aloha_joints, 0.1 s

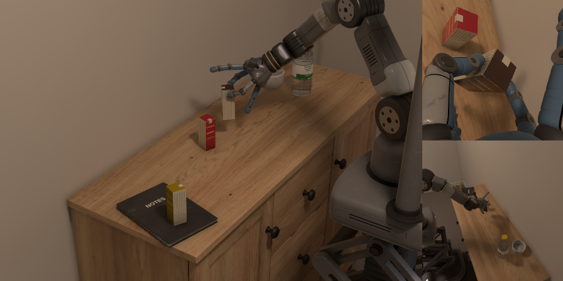R joints 23 35 99 77 47 -33, 533 -43 948, 62 51 -59, 65 -76 3, 29, tips 0 -21 123, 83 0 119, 0 22 123, -83 0 119. Torso joints 175. Camera -421 1441 1807, 49 -71 -50, -82 -57 0
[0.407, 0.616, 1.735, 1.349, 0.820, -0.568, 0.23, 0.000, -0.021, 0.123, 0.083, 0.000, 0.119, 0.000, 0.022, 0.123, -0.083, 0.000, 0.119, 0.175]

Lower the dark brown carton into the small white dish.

[0.419, 0.583, 1.755, 1.424, 0.698, -0.540, 0.12, 0.000, -0.014, 0.120, 0.079, 0.000, 0.121, 0.000, 0.012, 0.119, -0.082, 0.000, 0.119, 0.175]
